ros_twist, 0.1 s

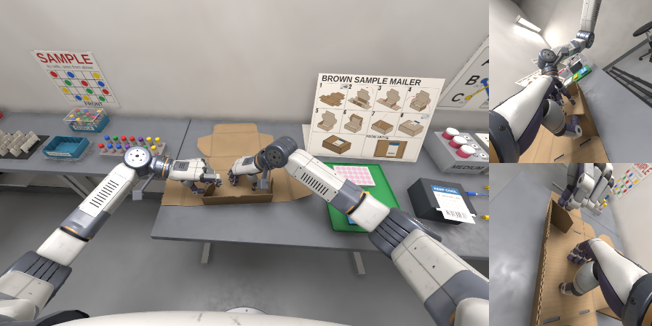R 525 34 17, 0 0 -100, 29 96 0, 53, tips 13 9 125, 21 77 125, 4 77 125, -12 81 121, -28 83 109. L 463 124 77, 0 -57 -82, -1 82 -57, 31, tips 17 -15 107, 16 -77 108, 6 -44 74, -10 -40 66, -22 -39 60. Base. Head 3 50. Camera 123 6 619, 64 4 -77, 6 -100 0

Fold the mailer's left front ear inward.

right_twist: {linear: {x: 0.000, y: 0.000, z: 0.000}, angular: {x: 0.00, y: 0.00, z: 0.00}}
right_gripper: {position: 0.036}
right_thumb: {thumb_x: 0.003, thumb_y: 0.017, thumb_z: -0.005}
right_index: {index_x: 0.000, index_y: 0.000, index_z: 0.000}
right_middle: {middle_x: 0.000, middle_y: 0.000, middle_z: 0.000}
right_ring: {ring_x: 0.000, ring_y: 0.000, ring_z: 0.000}
right_little: {little_x: 0.000, little_y: 0.000, little_z: 0.000}
left_twist: {linear: {x: -0.059, y: -0.053, z: -0.041}, angular: {x: -0.01, y: -0.01, z: -0.25}}
left_gripper: {position: 0.029}
left_thumb: {thumb_x: -0.011, thumb_y: -0.012, thumb_z: -0.007}
left_index: {index_x: 0.000, index_y: 0.000, index_z: 0.000}
left_middle: {middle_x: 0.000, middle_y: 0.000, middle_z: 0.000}
left_ring: {ring_x: 0.000, ring_y: 0.000, ring_z: 0.000}
left_little: {little_x: 0.000, little_y: 0.000, little_z: 0.000}
cmd_vel: {linear: {x: 0.000, y: 0.000}, angular: {z: 0.00}}
head: {pan: 0.00, tilt: 0.00}
